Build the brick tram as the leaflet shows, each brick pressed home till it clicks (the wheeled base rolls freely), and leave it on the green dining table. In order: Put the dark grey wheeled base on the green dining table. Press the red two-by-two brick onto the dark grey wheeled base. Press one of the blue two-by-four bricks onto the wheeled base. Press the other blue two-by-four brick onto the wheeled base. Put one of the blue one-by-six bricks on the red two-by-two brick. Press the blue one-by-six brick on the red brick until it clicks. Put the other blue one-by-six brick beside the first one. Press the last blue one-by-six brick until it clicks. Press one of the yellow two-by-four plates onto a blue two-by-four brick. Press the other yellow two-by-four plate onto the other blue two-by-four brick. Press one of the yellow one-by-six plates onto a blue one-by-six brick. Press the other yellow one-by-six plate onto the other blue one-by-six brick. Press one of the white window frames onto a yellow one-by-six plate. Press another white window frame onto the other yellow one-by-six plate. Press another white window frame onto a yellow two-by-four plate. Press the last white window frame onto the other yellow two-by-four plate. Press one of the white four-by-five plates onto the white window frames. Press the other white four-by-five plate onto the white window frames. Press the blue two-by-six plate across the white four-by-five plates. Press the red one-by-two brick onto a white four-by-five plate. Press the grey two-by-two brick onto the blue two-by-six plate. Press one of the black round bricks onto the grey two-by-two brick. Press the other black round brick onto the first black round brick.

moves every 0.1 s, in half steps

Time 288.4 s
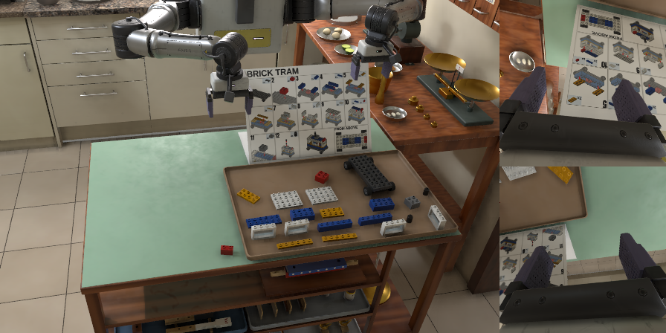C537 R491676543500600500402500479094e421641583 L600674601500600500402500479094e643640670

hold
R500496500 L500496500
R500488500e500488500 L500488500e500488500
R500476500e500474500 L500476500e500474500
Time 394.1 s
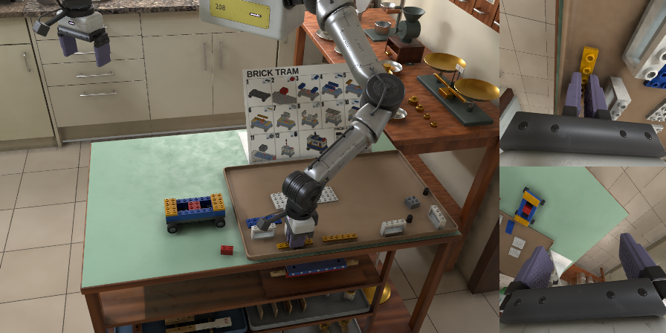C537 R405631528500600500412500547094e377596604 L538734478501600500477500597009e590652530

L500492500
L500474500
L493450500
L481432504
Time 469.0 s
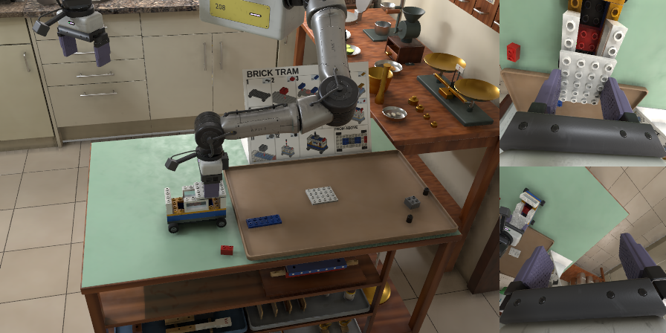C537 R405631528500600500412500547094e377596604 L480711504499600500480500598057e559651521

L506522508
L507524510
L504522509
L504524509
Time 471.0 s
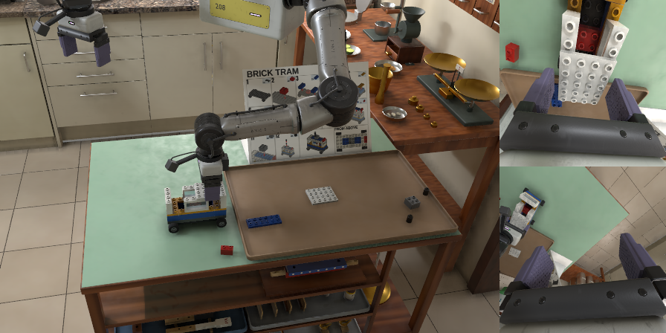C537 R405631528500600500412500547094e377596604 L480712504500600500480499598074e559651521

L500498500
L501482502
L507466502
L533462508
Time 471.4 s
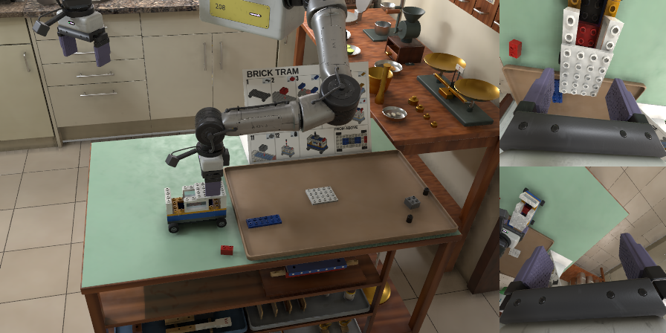C537 R405631528500600500412500547094e377596604 L481707504500600500480500598074e560650520

L563472518500498500500
L586492525e588484507
L596510528500498500500e594486515
L599520529
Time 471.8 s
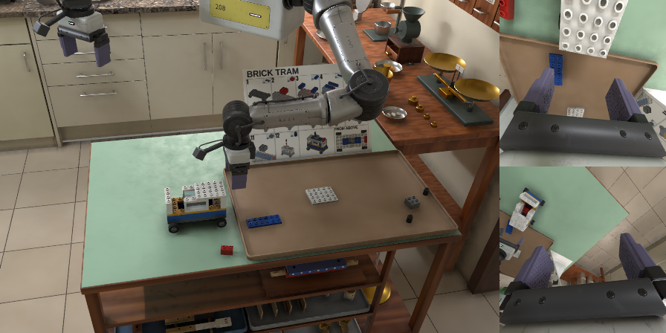C537 R405631528500600500412500547094e377597604 L500706510500600500479500598074e577647522

L597522530
L597522530502498499500
L598522527
L598522527500498500500
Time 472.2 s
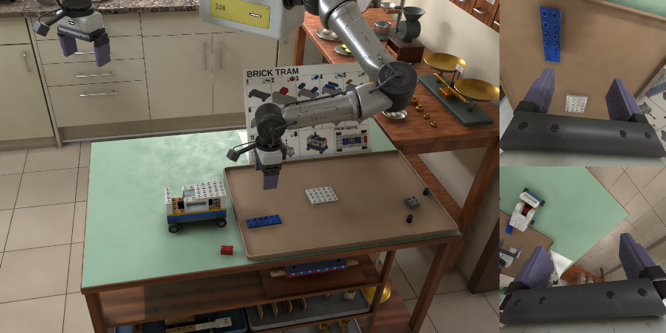C537 R405631528500600500412500547094e377596604 L520711516500600500478500597074e596644529

L599522529
L597522530500498500500
L596522528
L596520528
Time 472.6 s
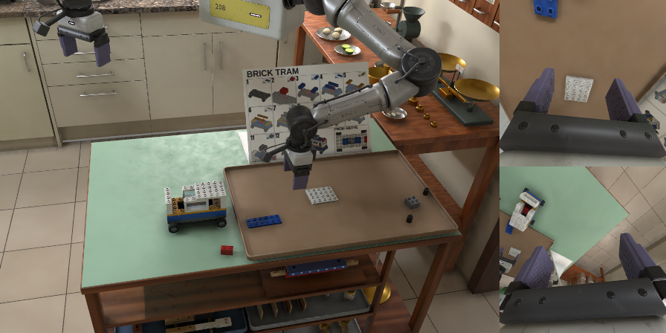C537 R405631528500600500412500547094e377596604 L541715522500600500476500597074e613638538

L596520528500498500500
L586520525
L573520521
L551522514
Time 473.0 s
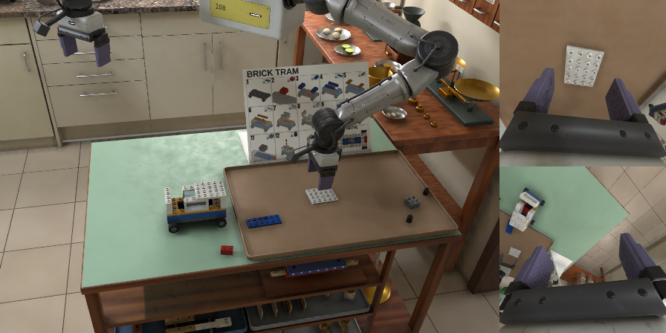C537 R405631528500600500412500547094e377596604 L558719527499600500476500597074e624630547

L530522510
L512514503
L503506500500498497500
L500500500
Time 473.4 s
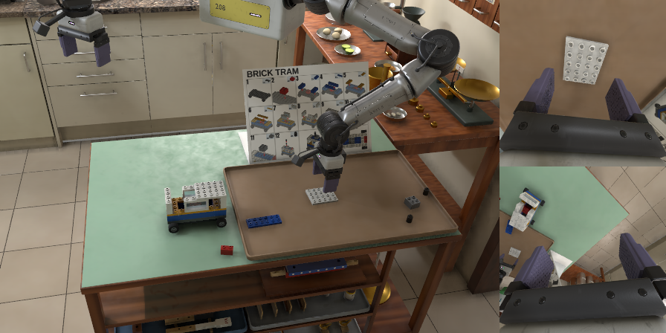C537 R405631528500600500412500547094e377596604 L561722528500600500475500597074e625629548

L500500500500500500500
hold
hold
L500514500
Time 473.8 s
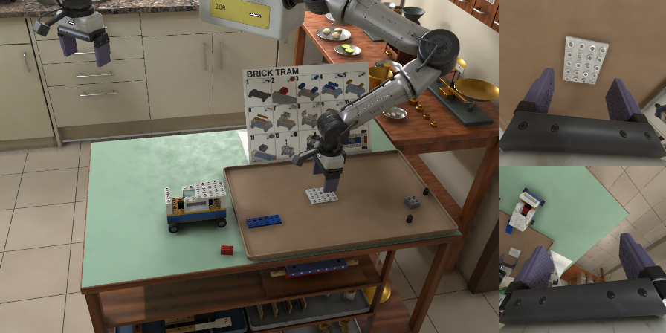C537 R405631528500600500412500547094e377596604 L561722528500600500475500597074e625629548

L500528500
L498538501
L500540500
L500536500
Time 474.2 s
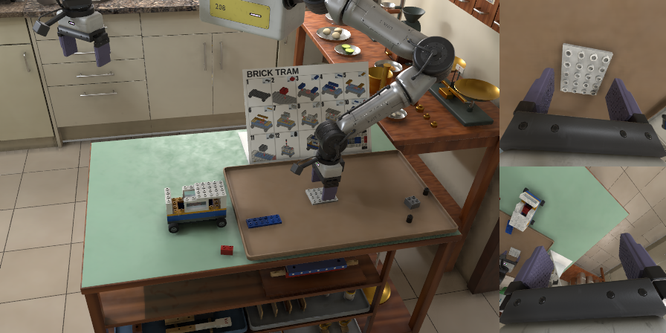C537 R405631528500600500412500547094e377596604 L561730528500600500475500597074e623633547

L500530500
L500520500
L500512500
hold
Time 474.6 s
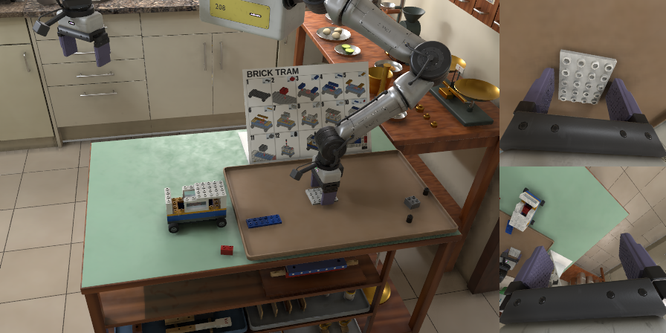C537 R405631528500600500412500547094e377596604 L561734528500600500475500597074e622636546

hold
L500500500
hold
L500500500500500500460
L500500500500500500460
L500500500500500500460
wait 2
L500500500500500500460
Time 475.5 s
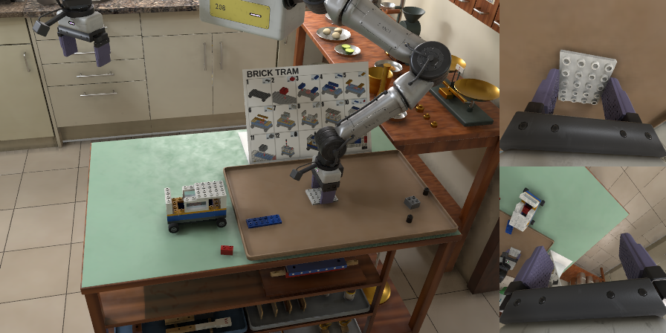C537 R405631528500600500412500547094e377596604 L561734528500600500475500597057e622636546

L500500500500500500460
L500500500500500500490
L500496500500500500490
L500478500500500500490
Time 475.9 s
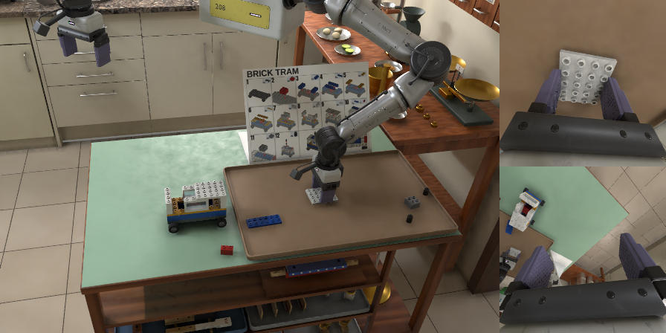C537 R405631528500600500412500547094e377596604 L561733528500600500475500597057e622636546

L497456500
L486434495
L466422491
L437426482500502500500e483492478
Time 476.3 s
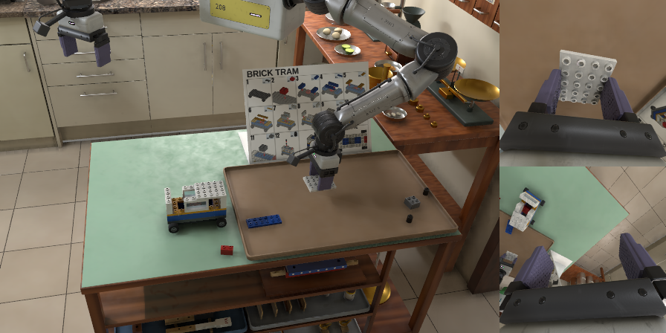C537 R406631528500600500412500547094e377596604 L556719526500600500475500597057e624631547

L415440476e460512460
L400456473
L397468472500502500500
L394476472
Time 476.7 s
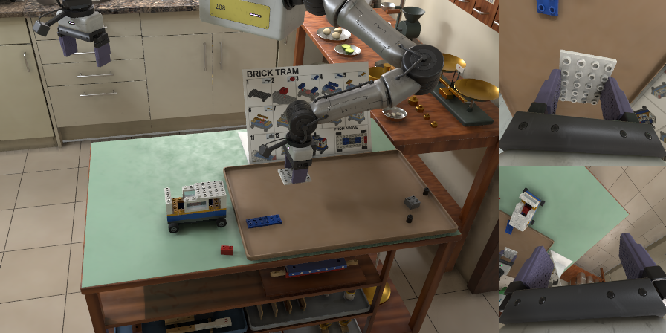C537 R406631528500600500412500547094e377596604 L536710521500600500477500597057e613636537

L393478470
L393480470500502500500
L393480470
L394480472
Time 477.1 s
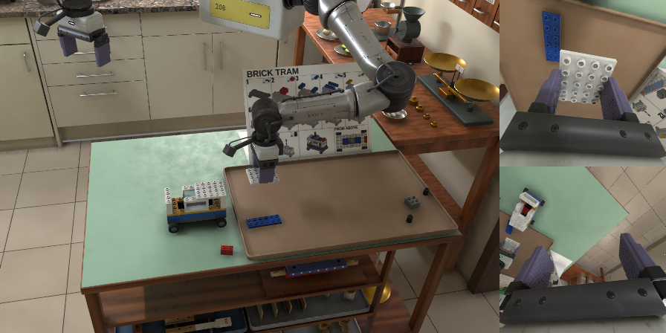C537 R405631528500600500412500547094e377596604 L513706514500600500478500597057e594644528

L394478472
L396478471500502500500
L394478469
L393480470e396496475
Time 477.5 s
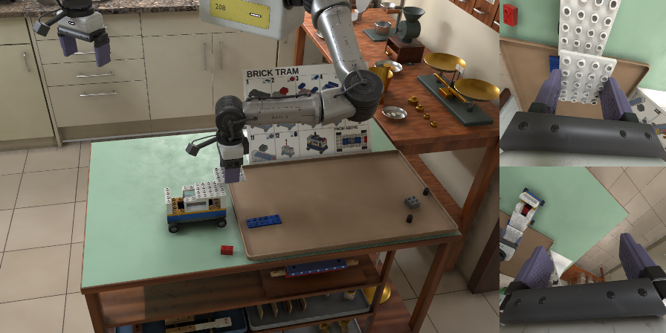C537 R405631528500600500412500547094e377596604 L490701508501600501478500598057e573647521

L394480472498502501500
L394482469
L397490472
L409510475500502500500
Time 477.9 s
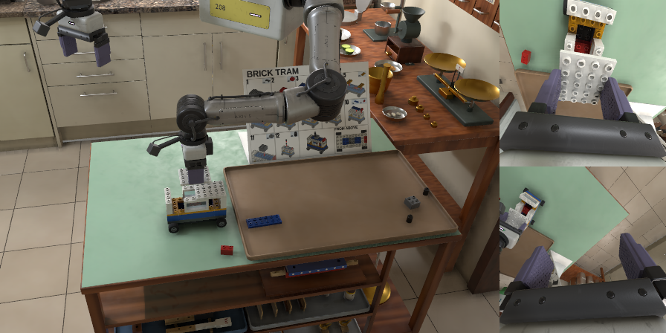C537 R405631528500600500412500547094e377596604 L468698502501600500479500598057e550646518

L428530481
L462542489
L488544497
L502534499
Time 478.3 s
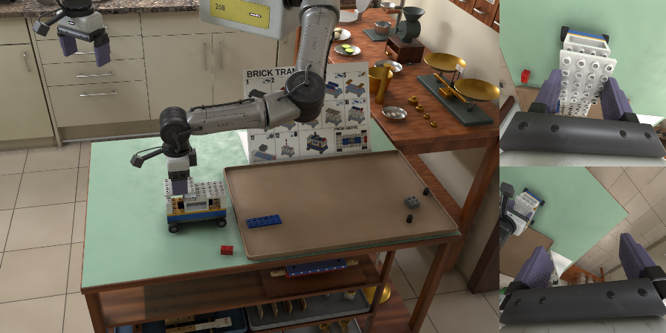C537 R405631528500600500412500547094e377596604 L460707500501600500480500598057e538648521

L503520500
L500510500
hold
hold
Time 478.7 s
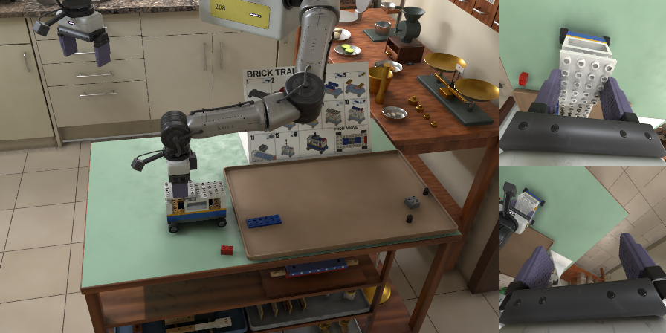C537 R405631528500600500412500547094e377596604 L460708500500600500480500598057e538650521

hold
L502506499
L502512499
L500512500
L500506500
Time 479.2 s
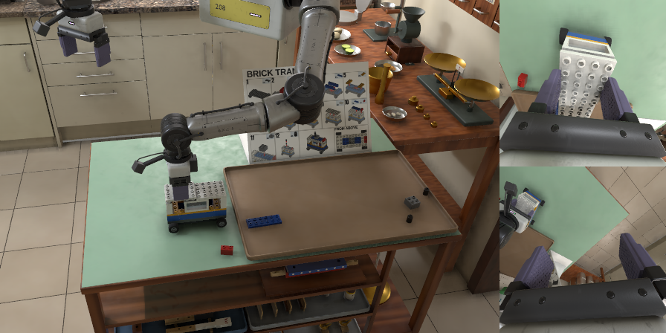C537 R405631528500600500412500547094e377596604 L461710500501600500480500598057e538651522

L500504500
L501504502
hold
hold
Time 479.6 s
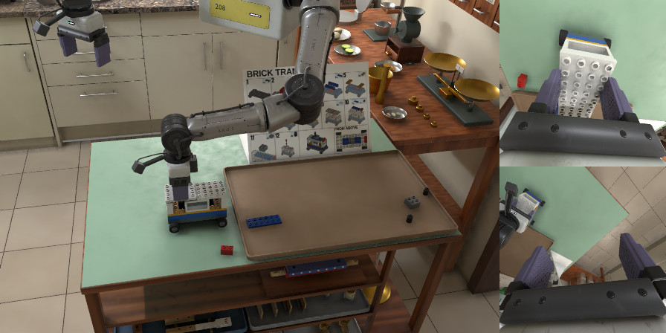C537 R405631528500600500412500547094e377596604 L461710500500600500480500598057e538651522

hold
L500502500
L500498500
L500494500
L500492500
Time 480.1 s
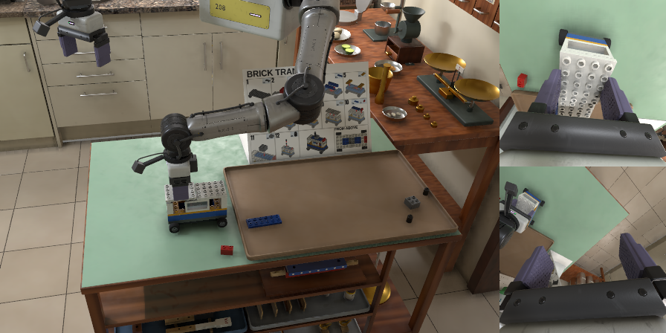C537 R405631528500600500412500547094e377596604 L461710500500600500480500598057e538651522

hold
hold
hold
L502500499
L503500500
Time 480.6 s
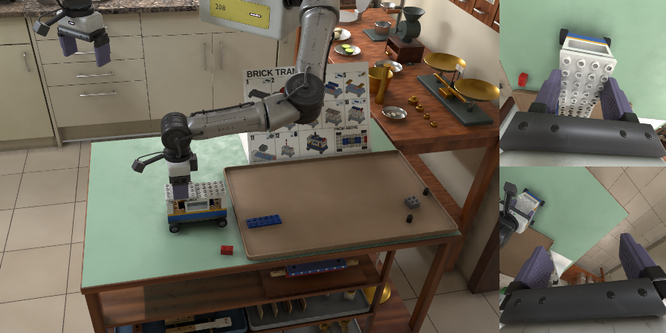C537 R405631528500600500412500547094e377596604 L461709500500600500480500598057e538650522

L503502500
L501504502
L500506500
hold
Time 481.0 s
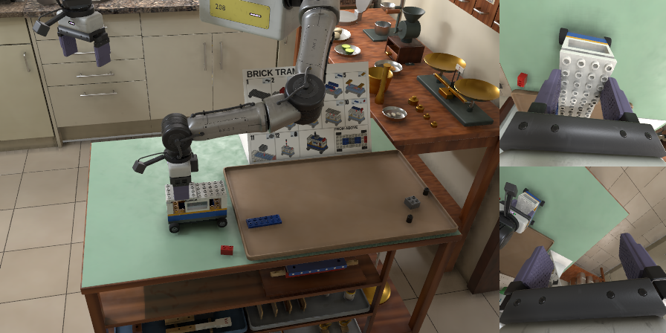C537 R405631528500600500412500547094e377596604 L461710500501600500480500598057e538651522

L500504500
L501504502
L501504502
hold
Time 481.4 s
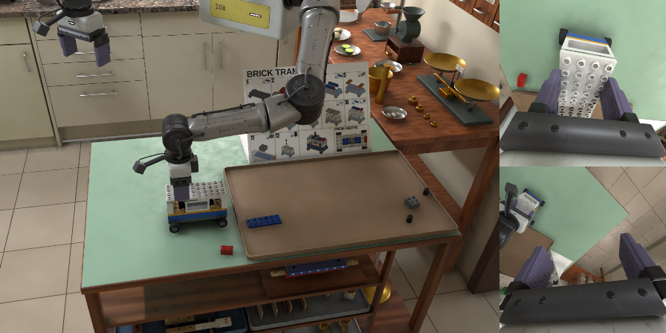C537 R405631528500600500412500547094e377596604 L461711500500600500480500598057e539651522

hold
L504512505
L508520507
L508524507
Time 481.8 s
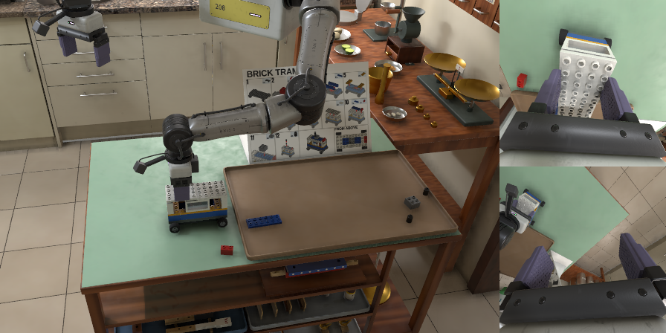C537 R405631528500600500412500547094e377596604 L461711500500600500480500598057e539651522

L507526510
L507528510
L507526510
hold
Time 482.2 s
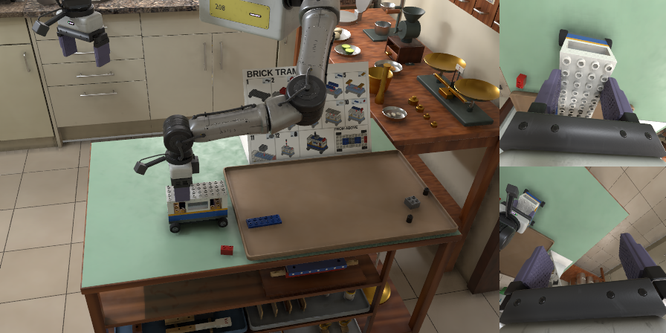C537 R405631528500600500412500547094e377596604 L461712500500600500480500598057e539652522

hold
L505518506
L500510503
L498506501
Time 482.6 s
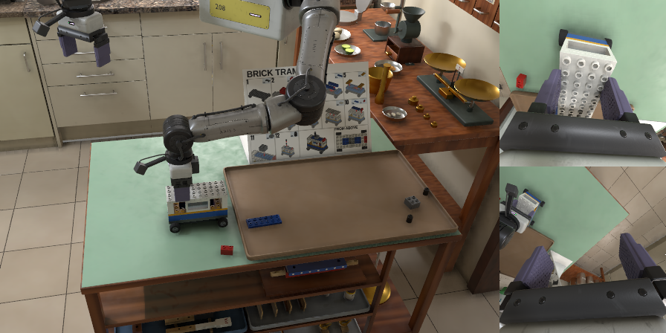C537 R405631528500600500412500547094e377597604 L461712500500600500480500598057e539652522

L497502500
L500502500
hold
hold
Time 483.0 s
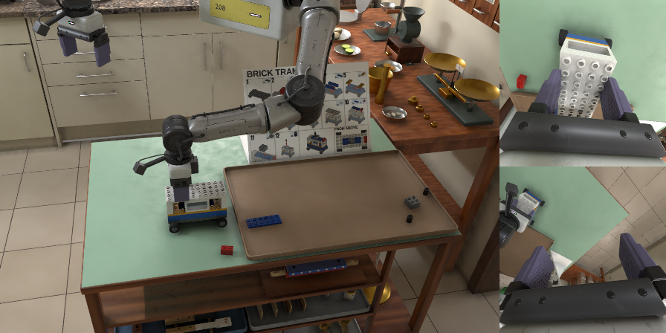C537 R405631528500600500412500547094e377596604 L461712500500600500480500598057e539652522

hold
hold
L500502500502500499511
hold
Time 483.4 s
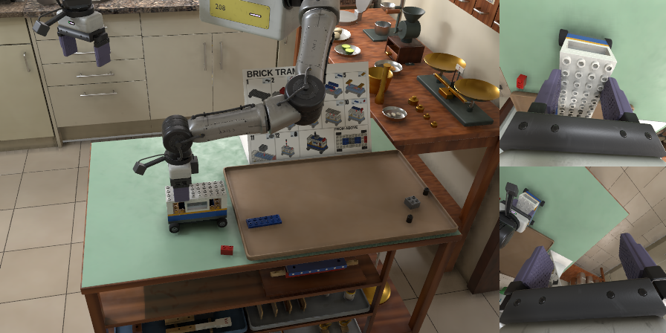C537 R405631528500600500412500547094e377596604 L461711500500600500480500598057e539651522

hold
hold
hold
L501500502
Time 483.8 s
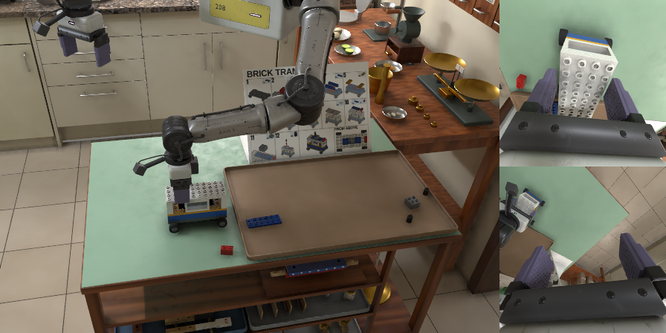C537 R405631528500600500412500547094e377596604 L461712500500600500480500598068e538652522

L501498502
L502484499
L504466499
L529458498500498500500e535476484
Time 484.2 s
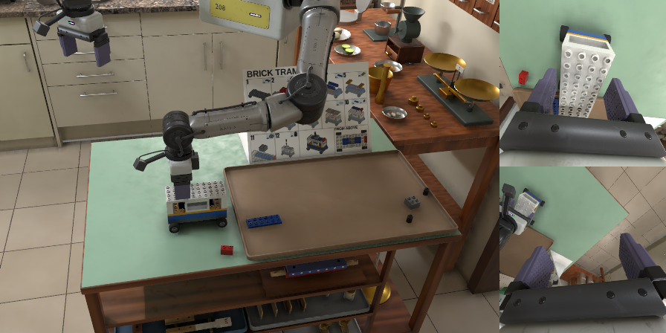C537 R405631528500600500412500547094e377596604 L462707500500600500480500598068e540650521

L559462498
L588480497500498500500
L600496497500498500500
L606506498500498500500
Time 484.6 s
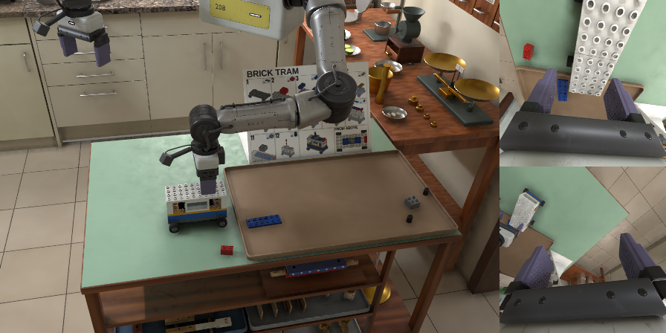C537 R405631528500600500412500547094e377596604 L481703500500600500478500598068e557647519

L606510498500498500500
L606512498
L606514498502498499500
L600524497e586486521
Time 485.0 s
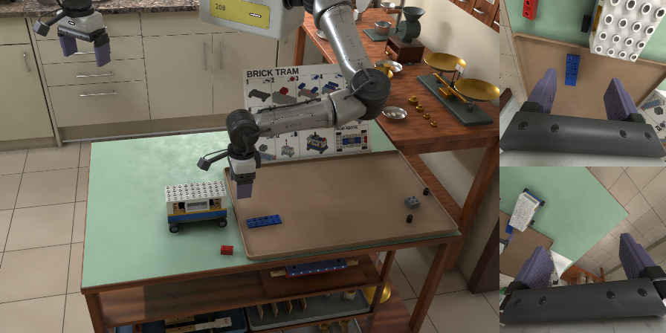C537 R405631528500600500412500547094e377596604 L503706499500600500477500597068e578646522

L595536497500498500500e577488523
L574550499500498500500
L550560500500498500500
L523558500
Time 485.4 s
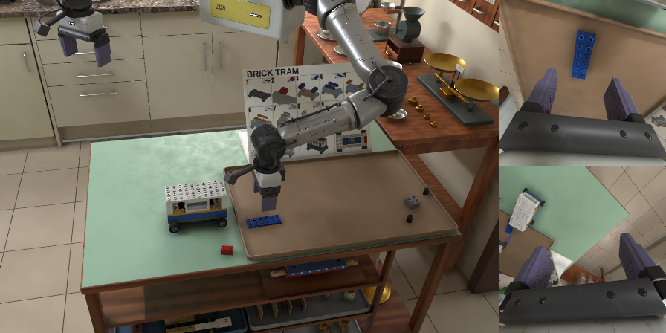C537 R406631528500600500412500547094e377596604 L517717499500600500476500597068e590646526

L506546498
L500526500
hold
hold
hold
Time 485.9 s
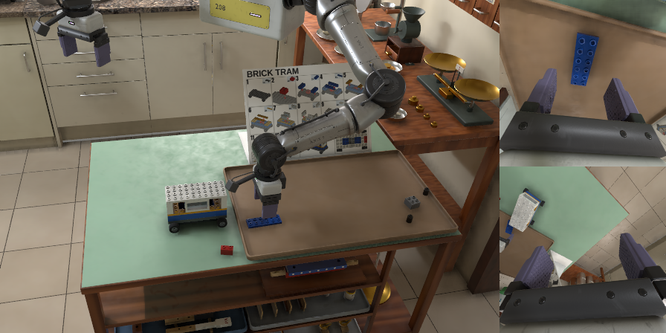C537 R405631528500600500412500547094e377596604 L517722499500600500476500597068e589649527

L499514498500500500474
L499530498
L500540500
L500540500
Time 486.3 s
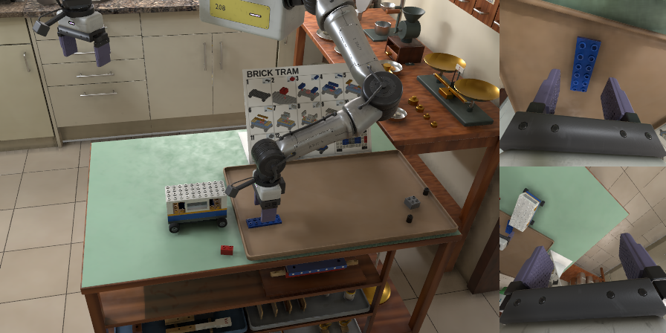C537 R405631528500600500412500547094e377596604 L517727499500600500476500597054e588651528

L500536500
L500530500
L500520500
L500512500
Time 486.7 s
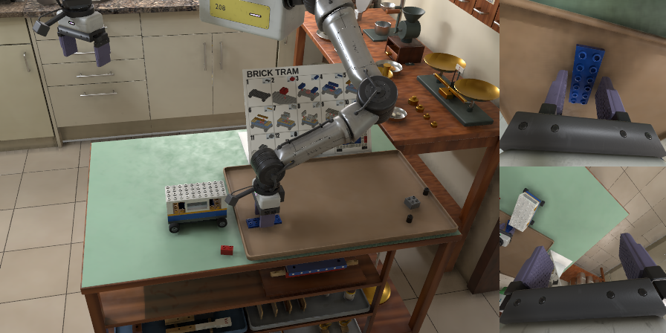C537 R405631528500600500412500547094e377596604 L517733499500600500476500597042e586654529

hold
hold
hold
L500500500500500500460
L500500500500500500460
